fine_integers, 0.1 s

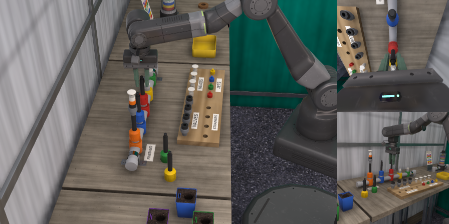R 599 315 148, 0 0 -100, 86 51 0, 22. Base. Camera -189 1369 1063, 43 -66 -62, -84 -53 -1
59911,31457,14759,15476,27325,-66,2169,0,0,0

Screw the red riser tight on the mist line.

59906,31463,14756,8402,30271,-16,2169,1,5,-1
